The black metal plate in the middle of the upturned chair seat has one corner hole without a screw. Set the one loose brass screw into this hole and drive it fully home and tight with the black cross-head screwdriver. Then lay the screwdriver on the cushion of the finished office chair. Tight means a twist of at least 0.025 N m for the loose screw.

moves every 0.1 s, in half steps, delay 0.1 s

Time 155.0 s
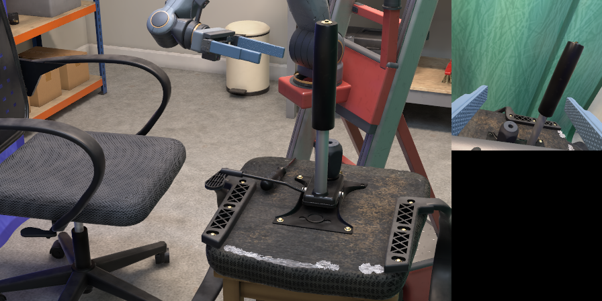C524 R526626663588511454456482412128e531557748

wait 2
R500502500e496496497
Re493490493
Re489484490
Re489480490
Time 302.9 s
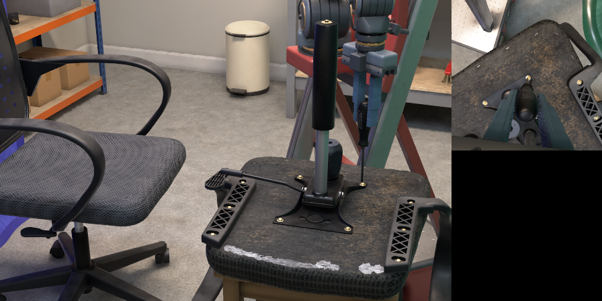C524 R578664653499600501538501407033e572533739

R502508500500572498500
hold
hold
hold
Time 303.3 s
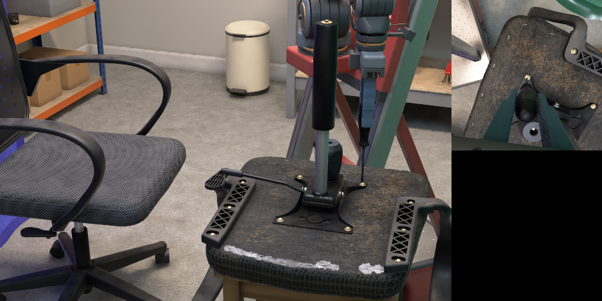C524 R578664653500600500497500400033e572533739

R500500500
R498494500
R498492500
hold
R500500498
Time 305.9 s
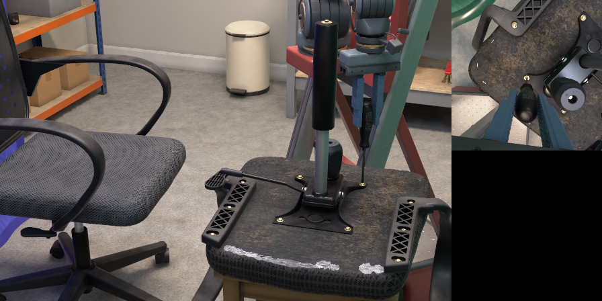C524 R578665652500600500404500471033e572533738

R495476507502498498500
R487466518507490497500
R472460538515482494500
R455460558524474492500
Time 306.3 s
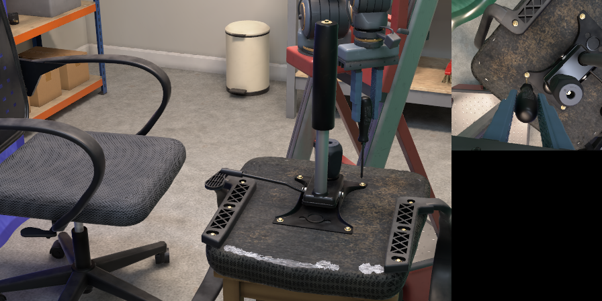C524 R576660655502600503405503468033e571532742

R435468581532462487500
R421470601539452482500
R412474612542446478500
R405478617542442474500
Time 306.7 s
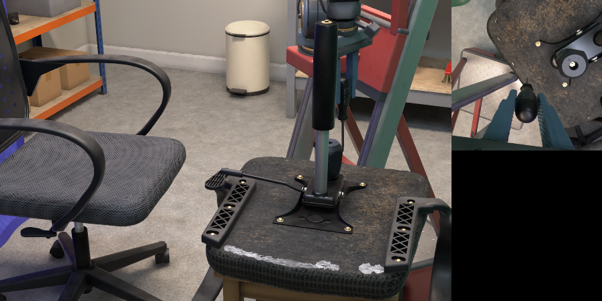C524 R565653670508597524416519449033e567531744

R401480616541442472500
R397482614537440469500
R394484611535438469500
R390488610535438471500
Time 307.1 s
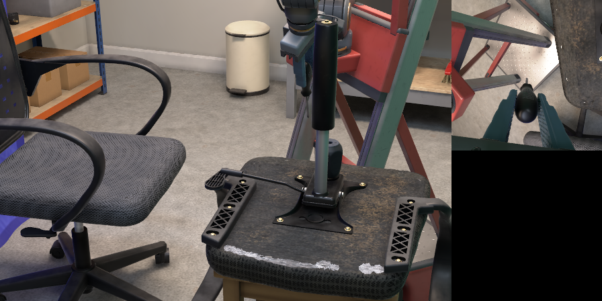C524 R545649693511584552450550430033e560532742

R386492606535436473500
R381498599534434477500
R376504592533432481500
R373508587535432483500
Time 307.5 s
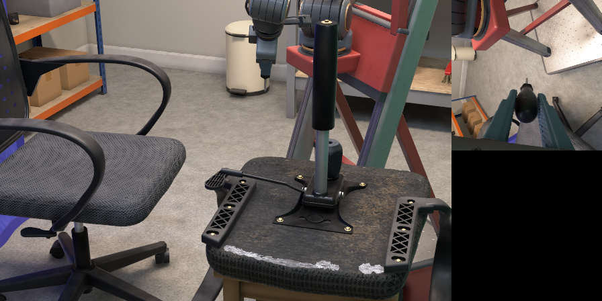C524 R518647717496566575501575434033e553534739

R368514581538430488500
R365520574540428490500
R363526564540428490500
R364532556542430490500
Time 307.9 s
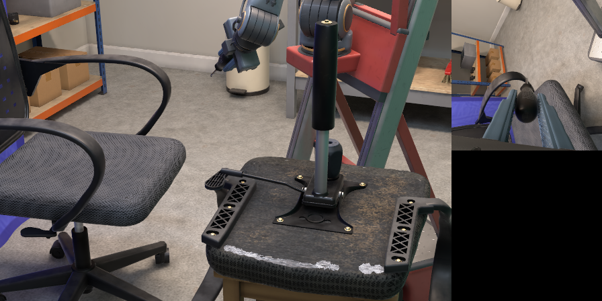C524 R491650734464547580535587465033e548536736

R365538548546430491500
R368542540547432487500
R373548533547436481500
R381552526548438477500
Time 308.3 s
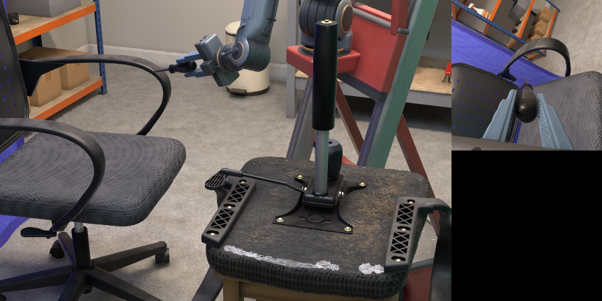C524 R463658744432528567549586514033e535543730

R385558521551440472500
R388560517550442467500
R392564516549446461500
R399564513547448457500
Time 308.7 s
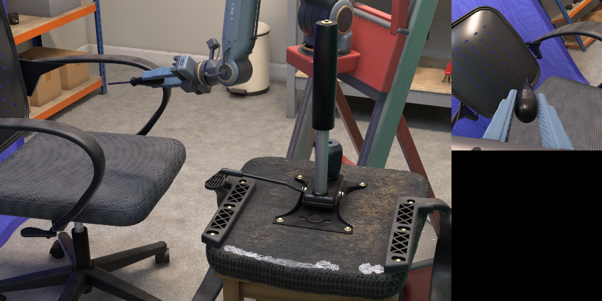C524 R439670748414525544550561562033e517550734

R403566509546450454500
R409568510544452454500
R415570511539456456500
R425572511532464461500
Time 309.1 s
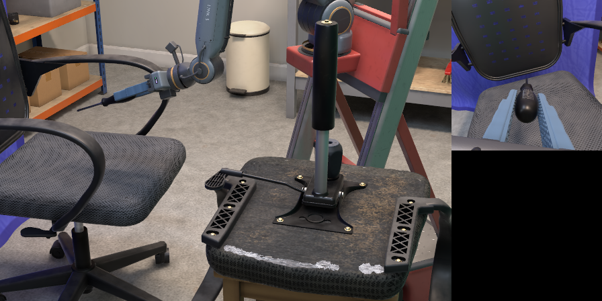C524 R419684750413543526537521590033e506553746

R434574510523472471500
R444576507515482480500
R458574508508490489500
R473570506
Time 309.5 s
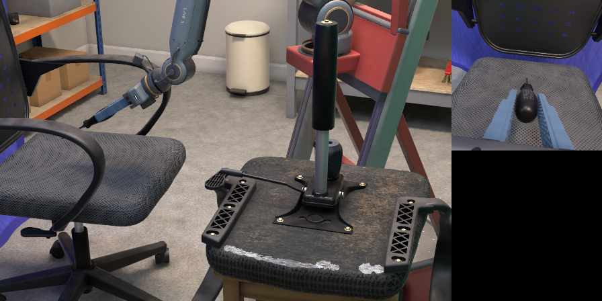C524 R406699752419555519523501597033e495562750

R489564504500498498500
R502560500
R510554498
R517552497
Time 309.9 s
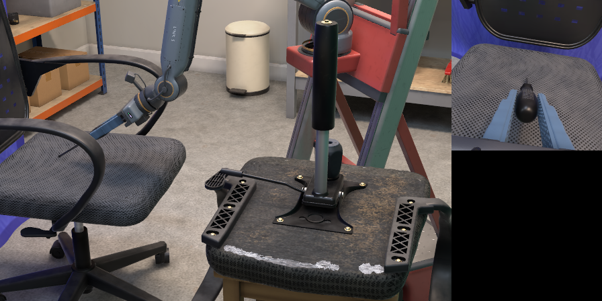C524 R404711753419556518522500598033e488570749

R517544497500500500505
R515538496
R510524498
R508518499
